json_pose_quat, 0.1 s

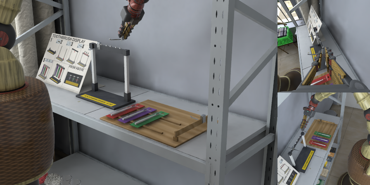R 652 135 357, 9 70 -71, 99 -12 0, 12. Base. Camera -355 -1475 707, 53 78 -32, 82 -57 -2
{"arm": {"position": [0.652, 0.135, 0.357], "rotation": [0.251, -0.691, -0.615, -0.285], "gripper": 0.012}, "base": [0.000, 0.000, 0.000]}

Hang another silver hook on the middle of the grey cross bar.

{"arm": {"position": [0.648, 0.195, 0.358], "rotation": [0.279, -0.637, -0.668, -0.265], "gripper": 0.000}}
